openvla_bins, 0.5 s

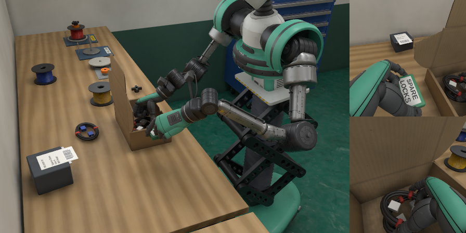R -130 29 1359, -19 98 3, -92 -19 34, 65, tips 15 -8 124, 15 100 125, 6 44 70, -10 42 61, -22 39 55. L -46 46 1152, -24 41 88, 91 -22 35, 51, tips 15 -2 125, 15 -91 126, 6 -45 62, -10 -43 56, -22 -42 51. Base. Camera 768, 0 -85 -52

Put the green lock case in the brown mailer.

133 93 118 128 128 128 173 128 128 128 128 128 128 128 128 131 128 128 130 128 128 130 114 108 162 128 128 128 95 128 128 128 128 128 128 128 128 128 128 128 128 128 128 128 128 128 128
